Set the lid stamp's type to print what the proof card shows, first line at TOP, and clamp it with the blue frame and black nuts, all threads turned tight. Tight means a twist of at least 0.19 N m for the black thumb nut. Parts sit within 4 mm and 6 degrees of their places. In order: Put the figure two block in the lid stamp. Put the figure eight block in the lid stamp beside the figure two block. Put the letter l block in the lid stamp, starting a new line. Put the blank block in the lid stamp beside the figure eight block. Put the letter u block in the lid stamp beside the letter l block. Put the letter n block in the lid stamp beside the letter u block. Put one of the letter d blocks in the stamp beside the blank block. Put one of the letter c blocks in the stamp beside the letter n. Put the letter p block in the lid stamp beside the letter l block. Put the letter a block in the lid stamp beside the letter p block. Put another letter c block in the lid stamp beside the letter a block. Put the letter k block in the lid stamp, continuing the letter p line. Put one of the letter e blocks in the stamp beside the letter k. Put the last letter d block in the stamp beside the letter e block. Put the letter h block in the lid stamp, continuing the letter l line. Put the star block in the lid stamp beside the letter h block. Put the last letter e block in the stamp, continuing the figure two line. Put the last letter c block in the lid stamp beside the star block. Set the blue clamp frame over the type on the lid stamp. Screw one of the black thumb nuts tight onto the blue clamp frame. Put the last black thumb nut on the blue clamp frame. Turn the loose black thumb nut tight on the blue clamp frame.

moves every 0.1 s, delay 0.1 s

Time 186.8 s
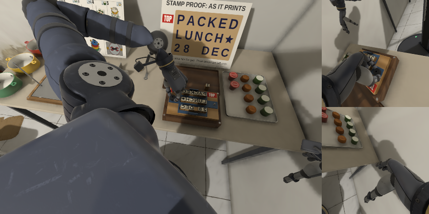C561 R607610260500600500583500556096t515488623i521606624m504606625r487607622l472604602e611585171 L515618330500600500437500577009t514469624i515435625m507455562r490457556l478459551e427548349 E556560

L499502499500543500500
L499502499500542501500t501491498i501509498
L499501499500528501500t500497499i500503499
L499500499t500501500i500499500
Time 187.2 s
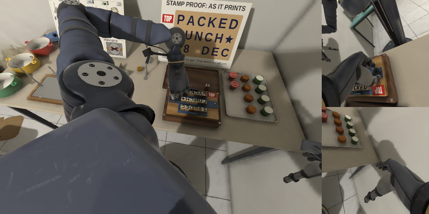C561 R607610260500600500583500556096t515488623i521606624m504606625r487607622l472604602e611585171 L515618330501600500494500600010t514470624i515436625m507455562r490457556l478459551e440555356 E556560

L499500499t500501500i500497500
Lt500502500i500496500
Lt501503500i500495500
Lt501505500m500501505r500501502l501502502
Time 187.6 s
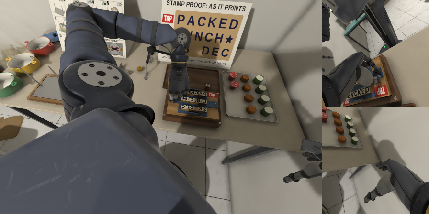C561 R607610260500600500583500556096t515488623i521606624m504606625r487607622l472604602e611585171 L515618329500600500503500600014t514473624i515433625m507455562r490457556l478459551e443556358 E556560

L500500501m500502507r500502506l501502505
L501499505i500499500m500502508r500502504l500501504
L501498509m500500506r500503504l500501503
L498499509m500499505r500502504l500500502
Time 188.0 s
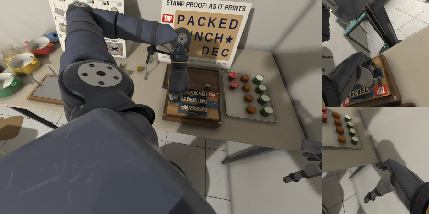C561 R607610260500600500583500556096t515488623i521606624m504606625r487607622l472604602e611585171 L515618330500600500503500600019t515478624i515430625m507457569r490459560l479460555e443556358 E556560

L494500506m500500502
L492500505i500502500m500500502l501500502
L493500506r500500502
L495500508i501504500l500500502
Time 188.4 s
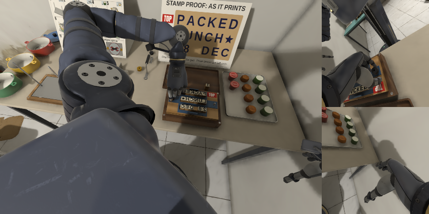C561 R607610260500600500583500556096t515488623i521606624m504606625r487607622l472604602e611585172 L513618333500600500503500600022t515478624i515426625m507457573r490461564l478461557e441555357 E556560

L498500509i501505500r500499501l500500502
L501500509i501506500r500499501
L504501508i500508499
L507501508i500509499
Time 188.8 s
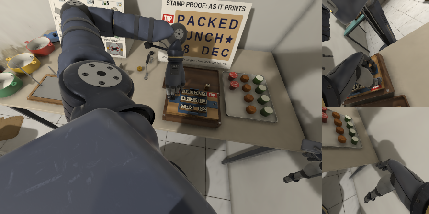C561 R607610260500600500583500556096t515488623i521606624m504606625r487607622l472604602e611585172 L511618336500600500503500600022t515478624i516424626m507457574r490460566l479461559e440555357 E556560

L510500507
L513500504i499508499
L515500502
L517500500501499499500i497508498
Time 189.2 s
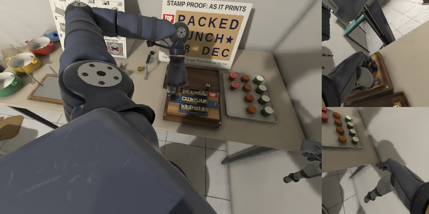C561 R608610260500600500583500556096t515488623i521606624m504606625r487607622l472604602e612585171 L513618338499600499504501600021t515478624i519427626m507457574r490460566l479461560e443556358 E556560

L520500497i496508498e512501505
R504502500 L520500495
R504502499 L520500494i493507498
L519500492i492506498
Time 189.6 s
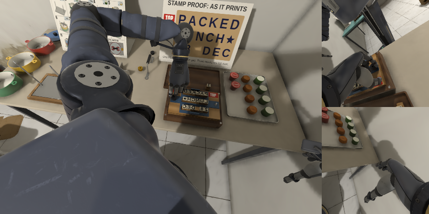C561 R608610259500600500583500556096t515488623i521606624m504606625r487607622l472604602e613585171 L515618337497600499507501600020t515478624i522430626m507457574r490460566l479461560e447556359 E556560

L518500490i491504498
L516500490i490501498
L514500490i490497499
L512500491i490494499
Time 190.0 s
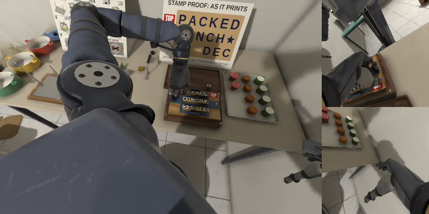C561 R608609259501600500583500556096t515488623i521606624m504606625r487607622l472604602e613585171 L515618334497600499507501600016t515478624i520438624m507457574r490460566l479461560e447556358 E556560

L511499494i490492500
L508498498i489491501
R503502502 L498500503i492499499
L491500506i493501499
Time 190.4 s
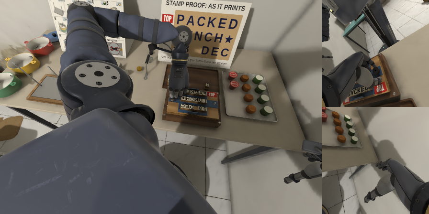C561 R607610259500600500583500556096t515488623i521606624m504606625r487607622l472604602e610585171 L514618332499600500505500600021t515478624i514427625m507457574r490460566l479461560e443555358 E556560

R497498502 L489500507
R499499501 L494500507500499500500i494505499
L499500508i495506498
L502500508i497505499
